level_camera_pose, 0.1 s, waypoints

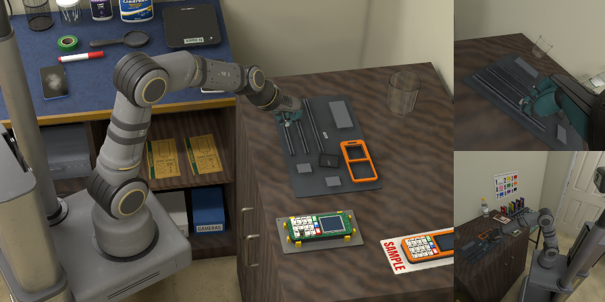R 131 1259 1372, -2 98 17, 99 -1 14, 0, tips 13 31 105, 13 50 105, 6 37 58. Base. Camera 1305, -1 70 71, 100 1 0
R533815593498598517599499514000t500500500i500500500m500500500 B500500500

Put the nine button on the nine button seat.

R534812568498598517599500514000t501506498i501494498 B501500500
